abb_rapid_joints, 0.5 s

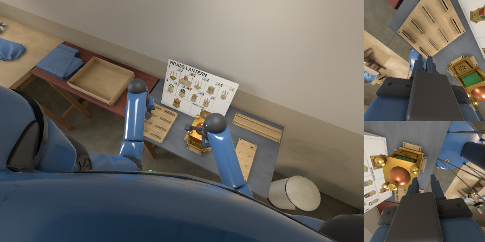R joints -34 -2 118 0 -112 111, 364 -22 226, 6 4 -100, -97 -22 -7, 33. L joints 13 4 104 0 -108 12, 449 297 189, 0 0 -100, 42 -91 0, 13. Torso joints 823. Base. Camera 90 15 948, 43 12 -89, 26 -97 0
T_ROB_R: MoveAbsJ [-34.2,-1.7,117.6,0.1,-111.7,111.4], vmax, fine, tool0;
T_ROB_R: g_MoveTo 33.0;
T_ROB_L: MoveAbsJ [12.5,4.4,103.8,0.1,-108.1,12.5], vmax, fine, tool0;
T_ROB_L: g_MoveTo 13.3;
Set_torso [822.9];
Set_base [0.0,0.0,0.0];

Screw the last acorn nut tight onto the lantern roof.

T_ROB_R: MoveAbsJ [-16.3,-11.2,120.8,0.0,-108.4,107.7], vmax, fine, tool0;
T_ROB_L: MoveAbsJ [12.5,4.4,103.8,0.0,-108.0,12.5], vmax, fine, tool0;
Set_base [0.0,0.1,0.0];
